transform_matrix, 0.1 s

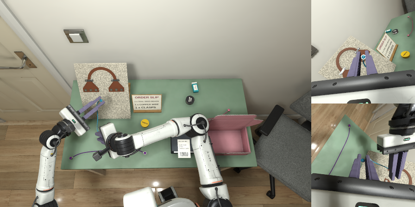R 500 69 218, 51 36 -78, 85 -6 53, 14. L 641 11 247, 43 -86 -28, -85 -27 -45, 14. Base. Camera 185 -55 1165, 35 -16 -92, -41 -91 0
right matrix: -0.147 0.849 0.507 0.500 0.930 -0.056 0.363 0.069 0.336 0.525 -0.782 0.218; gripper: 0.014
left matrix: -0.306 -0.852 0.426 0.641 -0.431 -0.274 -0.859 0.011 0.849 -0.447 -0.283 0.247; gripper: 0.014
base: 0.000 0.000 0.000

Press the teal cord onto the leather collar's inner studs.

right matrix: -0.263 0.834 0.486 0.527 0.930 0.085 0.358 0.046 0.257 0.546 -0.798 0.209; gripper: 0.000
left matrix: -0.351 -0.815 0.461 0.648 -0.406 -0.311 -0.859 0.011 0.844 -0.489 -0.222 0.236; gripper: 0.000
